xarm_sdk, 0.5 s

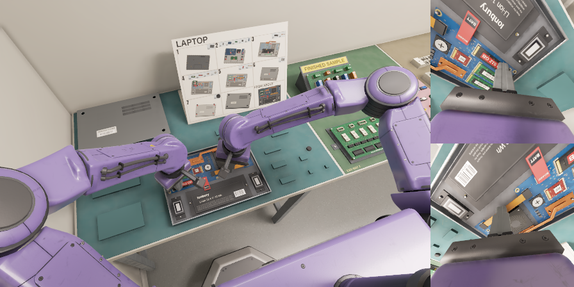R 428 0 30, 2 0 -100, 49 87 1, 0. L 423 181 27, 2 0 -100, -50 87 0, 0. Base. Camera 123 174 712, 50 -19 -84, -33 -95 2
right.set_servo_cartesian([428.5, -0.3, 29.5, 179.4, 0.7, 150.4])
right.set_gripper_position(0)
left.set_servo_cartesian([423.0, 180.7, 27.5, -179.7, 0.9, -149.9])
left.set_gripper_position(0)
base.move(0.0, 0.0, 0.0)

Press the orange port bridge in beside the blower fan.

right.set_servo_cartesian([428.5, -1.2, 29.5, 179.9, 0.2, 150.4])
left.set_servo_cartesian([423.3, 180.8, 27.2, -179.9, 0.4, -150.0])
